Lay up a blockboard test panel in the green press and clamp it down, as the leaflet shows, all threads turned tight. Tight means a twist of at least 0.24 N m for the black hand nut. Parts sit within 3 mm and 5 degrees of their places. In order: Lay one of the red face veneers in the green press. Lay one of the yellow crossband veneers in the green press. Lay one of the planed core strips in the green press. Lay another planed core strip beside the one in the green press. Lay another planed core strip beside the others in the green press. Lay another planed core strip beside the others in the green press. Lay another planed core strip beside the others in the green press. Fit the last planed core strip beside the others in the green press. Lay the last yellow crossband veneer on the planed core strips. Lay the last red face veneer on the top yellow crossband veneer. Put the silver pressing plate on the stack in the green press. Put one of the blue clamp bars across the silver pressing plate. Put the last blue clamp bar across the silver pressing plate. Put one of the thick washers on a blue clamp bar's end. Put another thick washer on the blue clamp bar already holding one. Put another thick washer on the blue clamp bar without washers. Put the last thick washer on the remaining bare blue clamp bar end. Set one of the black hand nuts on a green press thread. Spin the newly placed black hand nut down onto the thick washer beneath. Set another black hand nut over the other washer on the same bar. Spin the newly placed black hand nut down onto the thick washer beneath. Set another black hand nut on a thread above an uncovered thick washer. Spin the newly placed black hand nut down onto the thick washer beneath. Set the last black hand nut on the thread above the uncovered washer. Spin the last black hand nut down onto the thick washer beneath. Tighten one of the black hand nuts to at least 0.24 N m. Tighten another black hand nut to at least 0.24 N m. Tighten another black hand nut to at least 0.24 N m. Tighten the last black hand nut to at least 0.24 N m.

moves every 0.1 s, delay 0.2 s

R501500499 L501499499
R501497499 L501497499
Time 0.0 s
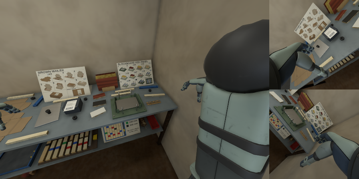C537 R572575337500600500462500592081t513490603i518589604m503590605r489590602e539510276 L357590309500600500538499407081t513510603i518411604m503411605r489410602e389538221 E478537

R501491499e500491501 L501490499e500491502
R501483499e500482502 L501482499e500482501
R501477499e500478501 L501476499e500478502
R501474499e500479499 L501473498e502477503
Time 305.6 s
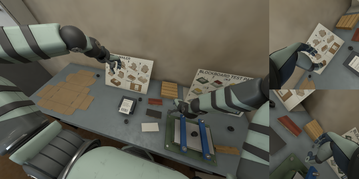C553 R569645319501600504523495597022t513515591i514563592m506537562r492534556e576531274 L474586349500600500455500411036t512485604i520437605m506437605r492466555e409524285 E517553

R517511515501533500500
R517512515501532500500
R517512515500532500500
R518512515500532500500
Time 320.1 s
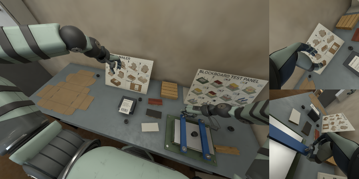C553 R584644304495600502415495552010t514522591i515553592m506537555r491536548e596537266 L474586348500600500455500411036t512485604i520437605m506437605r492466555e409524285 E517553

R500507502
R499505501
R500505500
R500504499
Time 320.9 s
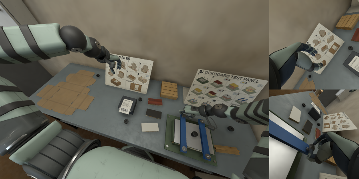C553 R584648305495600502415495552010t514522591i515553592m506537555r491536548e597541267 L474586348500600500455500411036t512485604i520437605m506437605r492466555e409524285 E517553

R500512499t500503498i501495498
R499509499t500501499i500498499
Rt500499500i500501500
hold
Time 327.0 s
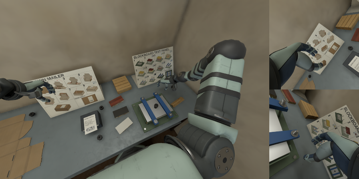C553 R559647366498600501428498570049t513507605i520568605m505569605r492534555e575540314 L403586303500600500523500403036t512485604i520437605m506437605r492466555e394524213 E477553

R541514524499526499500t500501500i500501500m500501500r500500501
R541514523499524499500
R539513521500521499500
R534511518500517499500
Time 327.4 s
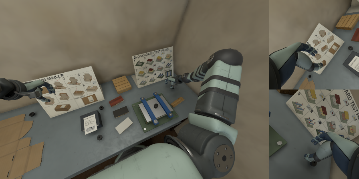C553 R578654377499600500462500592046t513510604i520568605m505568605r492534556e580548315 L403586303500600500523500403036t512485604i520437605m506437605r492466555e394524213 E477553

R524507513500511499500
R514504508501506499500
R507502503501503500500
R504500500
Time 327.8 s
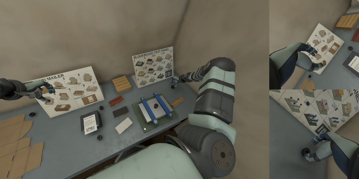C553 R591658384500600499483501599045t513510604i520568605m505568605r492534556e583557316 L403586303500600500523500403036t512485604i520437605m506437605r492466555e394524213 E477553

hold
R499499499
R499499499
hold
hold
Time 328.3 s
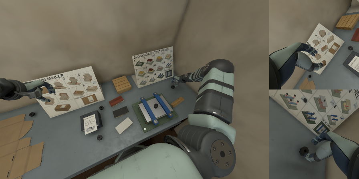C553 R593659385499600500485500599045t513510604i520568605m505568605r492534556e584559316 L403586303500600500523500403036t512485604i520437605m506437605r492466555e394524213 E477553

hold
R499498498
R498498498
hold
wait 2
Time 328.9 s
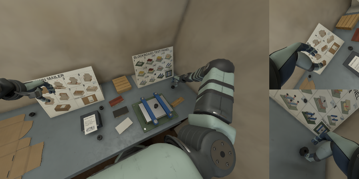C553 R592659385499600500485500599045t513510604i520568605m505568605r492534556e584559316 L403586303500600500523500403036t512485604i520437605m506437605r492466555e394524213 E477553

R501502498500507500500
R502506497500514499500
R501507497500516499500
R501507497500516500500
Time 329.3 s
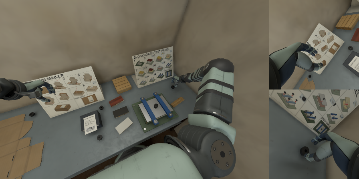C553 R593660385500600500492500600045t513510604i520568605m505568605r492534556e583558316 L403586303500600500523500403036t512485604i520437605m506437605r492466555e394524213 E477553

R501508497500515500500
R501509497500513499500
R501511497500508500500
R501513498500504500500
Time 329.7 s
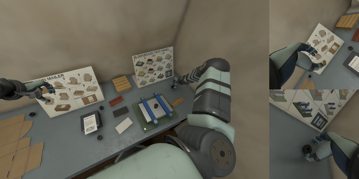C553 R594664384500600500516500599045t513510604i520568605m505568605r492534556e581559318 L403586303500600500523500403036t512485604i520437605m506437605r492466555e394524213 E477553

R500508499
hold
R499499499
Rt500502500i500498500m500498500
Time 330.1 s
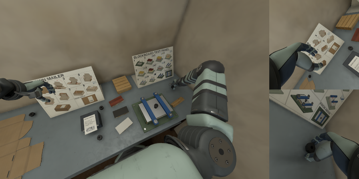C553 R594668384500600499522501598045t513510604i520568605m505568605r492534556e579562319 L403586303500600500523500403036t512485604i520437605m506437605r492466555e394524213 E477553

Rt500505500i500495500m500495500
Rt500509500i500492500m500491500
Rt500511500i500490500m500490500
Rt500511500i500489500m500489500
Rt499504500i500498500m500497500
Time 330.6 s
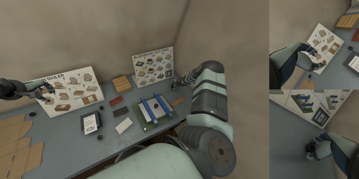C553 R594668384500600499521500598033t513517605i520562605m505561605r492534556e579562319 L403586303500600500523500403036t512485604i520437605m506437605r492466555e394524213 E477553

Rt500506498i500498499m500498498r500500499
Rt501514496i499495498m500496497r500500497
Rt502519494i499492497m500492496
Rt502517495i499491498m500492497
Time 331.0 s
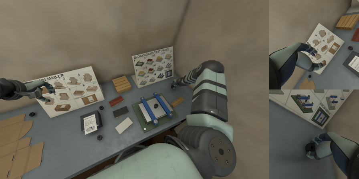C553 R594668384500600499521501598027t512519605i520559605m505558605r492534555e579562319 L403586303500600500523500403036t512485604i520437605m506437605r492466555e394524213 E477553

Rt502518495i499489497m500491497r500500498
Rt502517495r500500498
Rr500500498
R500497498
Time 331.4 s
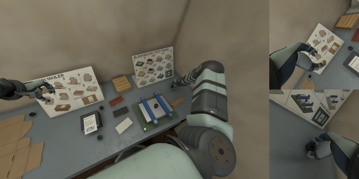C553 R594668384500600499521501598025t513521604i521559605m505558605r492534552e579562319 L403586303500600500523500403036t512485604i520437605m506437605r492466555e394524213 E477553

R499487498501499500500r500500498
R497476497501496500500
R489469491500487500500
R478466485500478500500r500501498
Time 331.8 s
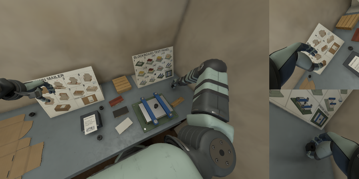C553 R593665384500600500520500598025t513520604i521559605m505557605r492534550e580560318 L403586303500600500523500403036t512485604i520437605m506437605r492466555e394524212 E477553

R470470481500473500500e503471488
R467476478500470500500e501477490
R467480478499468500500e498482493
R467482479499468500500t503518495r500501499
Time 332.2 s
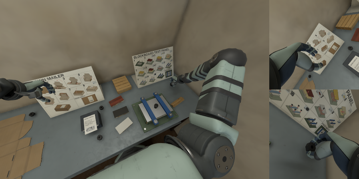C553 R583652378500600500486500599025t513520604i521559605m505557605r492535548e582547314 L403586303500600500523500403036t512485604i520437605m506437605r492466555e394524213 E477553

R468484480500468500500
R468484479500468500500
R468484479499468500500
R468483479499469500500
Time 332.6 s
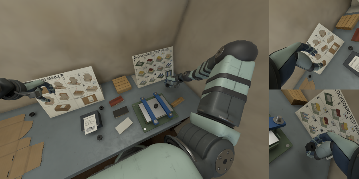C553 R569644369501600500441500580025t513520604i521559605m505557605r492536547e580540311 L403586304500600500523500403036t512485604i520437605m506437605r492466555e394524213 E477553

R465483477500469501500
R463485476500469501500
R467493479499474500500
R473502482499481500500
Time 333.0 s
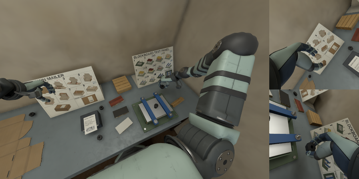C553 R554637359500600501410500543025t514520604i521559605m505557605r492536547e574534311 L403586304500600500523500403036t512485604i520437605m506437605r492466555e394524213 E477553

R484506489500489500500
R494506495500494500500
R499505498
R500503499500499501500
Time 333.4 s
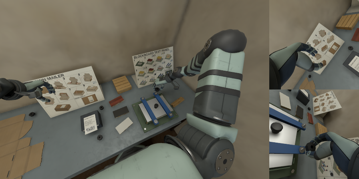C553 R544638353501600500402501519025t514520604i521559605m505557605r492536547e567533313 L403586303500600500523500403036t512485604i520437605m506437605r492466555e394524213 E477553

hold
hold
hold
hold
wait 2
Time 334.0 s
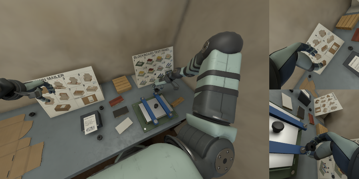C553 R543639353500600500402500517025t514520604i521559605m505557605r492536547e567535314 L403586303500600500523500403036t512485604i520437605m506437605r492466555e394524213 E477553

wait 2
R501503499
R501507499
R501507499
R501505499t503518495i497489497m500493498
R501504498
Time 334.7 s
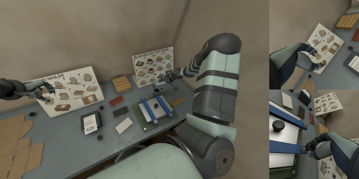C553 R544641353500600500402500518025t514520604i521559605m505557605r492536547e567536315 L403586303500600500523500403036t512485604i520437605m506437605r492466555e394524213 E477553

R500504498
hold
hold
hold
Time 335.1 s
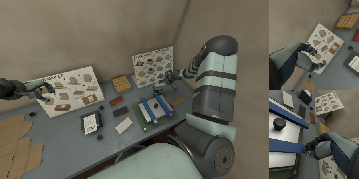C553 R544643353500600500402500518025t515520604i519559605m505557605r492536547e568538316 L403586303500600500523500403036t512485604i520437605m506437605r492466555e394524213 E477553

hold
hold
R501500499t500518495
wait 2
R500499499
hold
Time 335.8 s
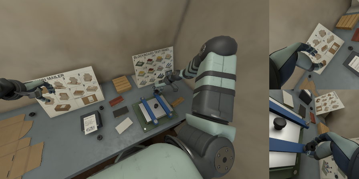C553 R544644353500600500402500518025t514520604i519559605m505557605r492536547e568538316 L403586303500600500523500403036t512485604i520437605m506437605r492466555e394524213 E477553

hold
R500502499
R500504499
R500506499
R500505499500504500500
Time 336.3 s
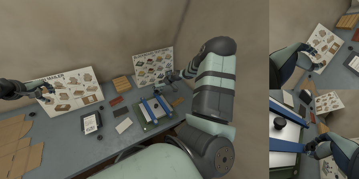C553 R544645353500600500402500518025t514520604i519559605m505557605r492536547e568539316 L403586303500600500523500403036t512485604i520437605m506437605r492466555e394524213 E477553

R500503500500523500500
R500503500500544500500
R500502499500553500500
R499503500500554500500
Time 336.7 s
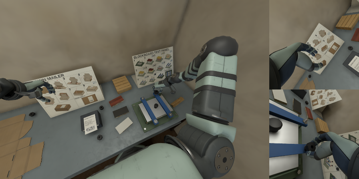C553 R544646353500600500405500532025t513520604i519558605m506556605r492536547e568538316 L403586304500600500523500403036t512485604i520437605m506437605r492466555e394524213 E477553

R499503500500550500500
R499502500500546500500i499491498m500495499e474492501
R500503500500543499500e469495503
R500502501500541499500
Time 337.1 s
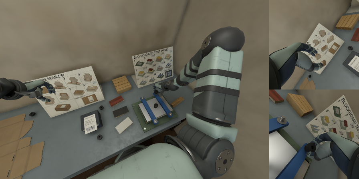C553 R544646354500600499455500590025t511519604i519557605m506556604r492536547e564532314 L403586304500600500523500403036t512485604i520437605m506437605r492466555e394524214 E477553

R500502501501539500500t506519495i499492498
R500502501502540500500
R500501502501542499500
R500501502501540499500t505514497i500495499m500496499
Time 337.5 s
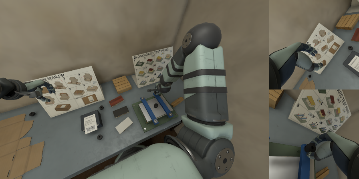C553 R544646353499600499523501597025t510519604i519556605m506556605r492536547e548530315 L403586304500600500523500403036t512485604i520437605m506437605r492466555e394524214 E477553

R500501502502525500500t502504500i500499500m500499500
Rt501500500i500501500m500501500
R500501502t501500500
R500501501500500500500t501500500i500501500m500501500
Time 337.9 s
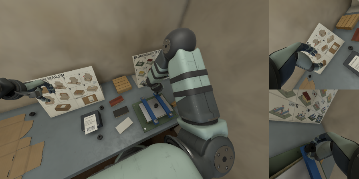C553 R545646353500600500563500578027t509517604i520557605m506556605r492536547e534533315 L403586304500600500523500403036t512485604i520437605m506437605r492466555e395524214 E477553

Ri500502500m500501500
Rt502499500i500504500m500504500
Rt503495500i500508501m500510500r500499503
Rt504491500i500511501m500512500r500498505
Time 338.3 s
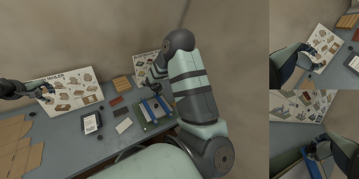C553 R544647353500600500563500578030t508515604i519558605m506558605r492536547e533533314 L403586304500600500523500403036t512485604i520437605m506437605r492466555e394524213 E477553

Rt504489500i500512500m500512500r500498505
Rt502489500i500512500m500511500r500499505
Rt500494500
Rr500500503
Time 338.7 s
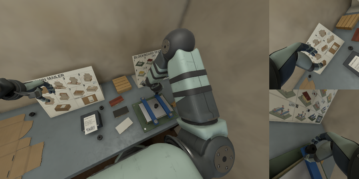C553 R544647353500600500563500578054t513505604i520571605m506572605r492534552e533533314 L403586303500600500523500403036t512485604i520437605m506437605r492466555e394524213 E477553

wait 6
R501500500
hold
hold
R501499495
R501498477500499501500
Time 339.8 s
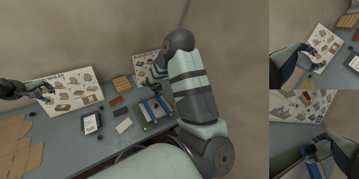C553 R544647353500600500563500578064t512501604i520577606m506577605r492533556e533533314 L403586303500600500523500403036t512485604i520437605m506437605r492466555e394524213 E477553

R500496461
R499496466
R496498479
R488500491
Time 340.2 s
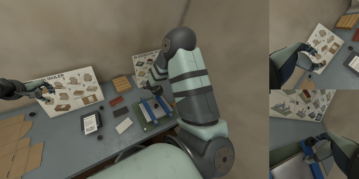C553 R544646344499600500562501578064t512501604i520578605m506577605r492533556e532531312 L403586303500600500523500403036t512485604i520437605m506437605r492466555e394524212 E477553

R482500499
R478500508
R477500516
R485500522i503505499
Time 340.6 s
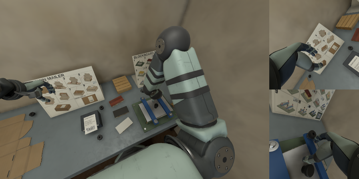C553 R540645339499600500562501578063t512501604i518576606m506577605r492533556e527530311 L403586304500600500523500403036t512485604i520437605m506437605r492466555e394524213 E477553

R492501525500498501500i503505499m502505500
R503502521i501501500m502511501
R514503511m502513501
R523502499m501512500
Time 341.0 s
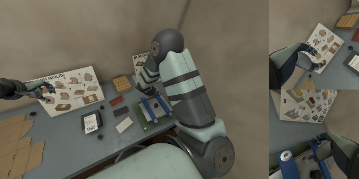C552 R533645347499600501562500578060t512501604i520578605m505569604r492533556e525532312 L403586304500600500523500403036t512485604i520437605m506437605r492466555e395524215 E477553

R527501489m499509500
R526500480m498504500
R520500477i499499500m497497500
R511500478i496492501m498495500
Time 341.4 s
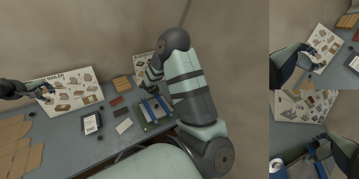C553 R539646347499600500561500579069t512501604i521579605m509586605r492533556e530531311 L404586303500600500523500403036t512485604i520437605m506437605r492466555e395523212 E477553

R499499483i497490501m498494500
R488499491m499495500
R481500499i500499500
R479500508i501502500
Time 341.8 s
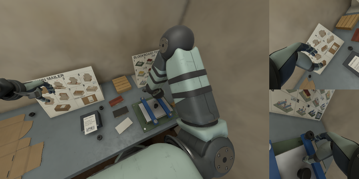C553 R543646340499600500561501579065t512501604i520577605m505581605r492533556e529530312 L403586303500600500523500403036t512485604i520437605m506437605r492466555e394524213 E477553

R479500516
R486500521i503506500
R492501525m502505501
R503502520i500501500m502511501
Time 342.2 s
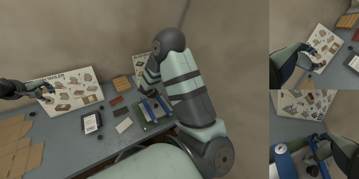C552 R535646342499600499562501578060t512501604i519575605m502573605r492533556e524531311 L403586304500600500523500403036t512485604i520437605m506437605r492466555e394524214 E477553

R514503511m503513501
R523502499m502513501
R527501489
R527500481m499504500
